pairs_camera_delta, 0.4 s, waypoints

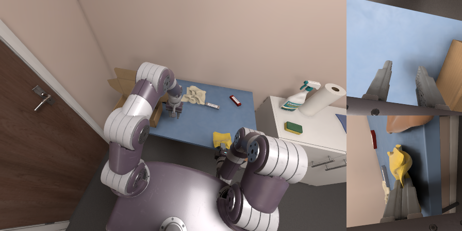R 313 192 839, 27 -50 83, -7 84 53, 4. L 7 0 851, 0 56 83, -97 -21 14, 41. Base. Camera 1631, 0 -57 -82

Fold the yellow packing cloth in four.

R: position x=-9 y=+36 z=-13 rotation rx=+2.8 ry=+1.0 rz=-0.6 grip=-4 | L: position x=+0 y=+0 z=+2 rotation rx=-0.1 ry=+0.0 rz=+0.0 | base forward=+0 left=+0 turn_left=+0.0
